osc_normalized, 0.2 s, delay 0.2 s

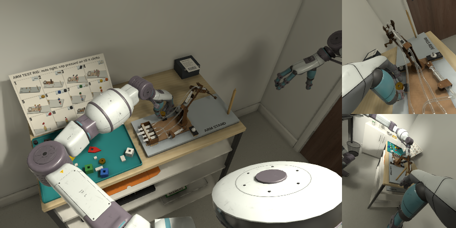R 805 -450 222, 0 1 -100, 9 100 1, 119, tips 21 -14 152, 30 130 154, 6 130 155. L 820 163 62, -1 1 -100, -64 77 1, 25, tips 22 -34 153, 33 -80 154, 8 -79 154. Base. Camera -36 240 1015, 66 -9 -75, -10 -99 4

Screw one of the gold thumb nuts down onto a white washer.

[0.000, 0.000, 0.000, 0.000, 0.000, 0.000, -1.00, 0.000, 0.000, 0.000, 0.000, 0.000, 0.000, 0.000, 0.000, 0.000, -0.003, 0.003, -0.002, -0.001, 0.000, 0.435, 0.58, 0.001, 0.007, 0.004, 0.000, 0.000, 0.000, 0.000, 0.000, 0.000, 0.000, 0.000, 0.000]
